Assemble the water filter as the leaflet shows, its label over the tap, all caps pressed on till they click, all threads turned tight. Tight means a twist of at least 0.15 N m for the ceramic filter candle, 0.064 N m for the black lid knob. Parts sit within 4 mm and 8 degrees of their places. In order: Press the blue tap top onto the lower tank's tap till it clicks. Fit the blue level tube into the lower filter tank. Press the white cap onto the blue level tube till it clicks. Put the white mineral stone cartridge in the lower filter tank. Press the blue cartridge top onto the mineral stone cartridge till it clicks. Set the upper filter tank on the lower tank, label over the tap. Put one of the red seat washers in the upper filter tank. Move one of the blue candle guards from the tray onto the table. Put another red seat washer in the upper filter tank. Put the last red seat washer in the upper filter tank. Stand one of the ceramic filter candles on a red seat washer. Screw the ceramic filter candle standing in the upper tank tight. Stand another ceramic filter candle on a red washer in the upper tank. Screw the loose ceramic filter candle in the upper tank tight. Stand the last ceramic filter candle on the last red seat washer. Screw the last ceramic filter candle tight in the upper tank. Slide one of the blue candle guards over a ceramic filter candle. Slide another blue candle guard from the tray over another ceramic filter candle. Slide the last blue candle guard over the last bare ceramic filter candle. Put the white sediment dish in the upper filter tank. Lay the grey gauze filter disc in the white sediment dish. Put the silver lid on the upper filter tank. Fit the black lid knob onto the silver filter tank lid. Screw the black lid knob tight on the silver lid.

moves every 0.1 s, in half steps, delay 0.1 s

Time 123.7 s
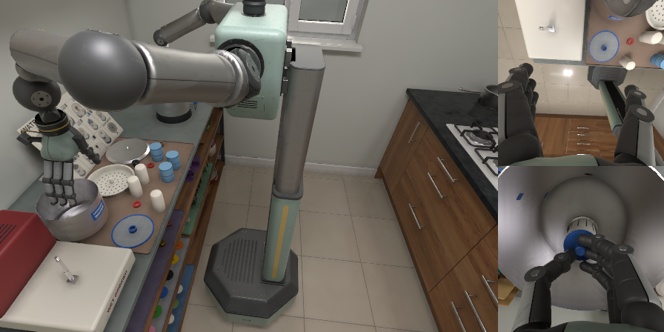C541 R395687620497600506516507402008t500486645i523504644m500512646r477504644e459577603 L397625383500600500512500599126t500576645i523426647m500426647r477426647e455537341

R506492498t500512495i500501500m500491498
R506490501t500509497i500502501m500491498r500502501
Rt500506498m500491498r500503501
R504494499t500504498i500503501m500491497
R503494498t500503499i500503501m500492497r500503501
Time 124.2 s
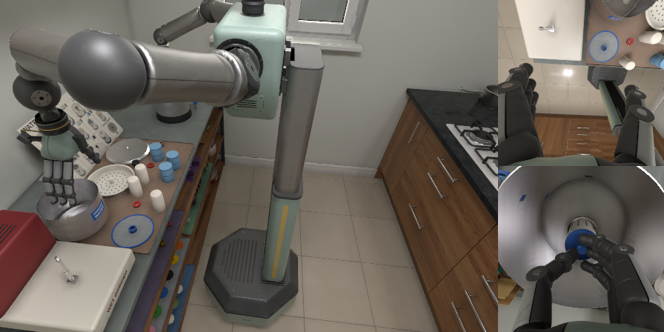C541 R395686620498600506516506402009t500488645i523506645m500515648r477506645e460576603 L397624383500600500512500599126t500576645i523426647m500426647r477426647e456537341

Rt500502499i500503501r500503501
Rt500502499i500503501m500493498
R502498499502500499500t500502499m500494498r500502501
Ri500501500m500493497
R503492498t500504499m500492497
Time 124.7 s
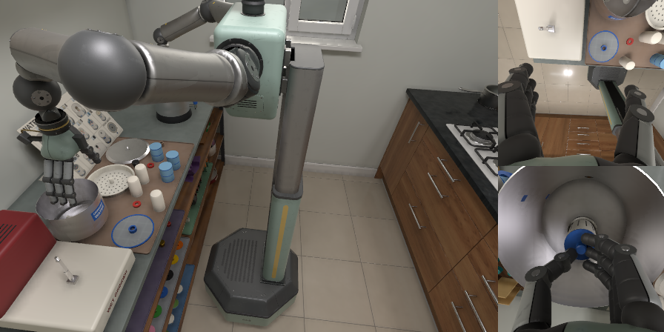C541 R395685620498600507516507402010t500486645i523510646m500514648r477509646e460575603 L397624383500600500512500599126t500576645i523426647m500426647r477426647e456537341

R504486499t500505498i500499500r500499500
R502492499t500506498
R502506499
R503516498t500505499
R503518498t500503499m500494498
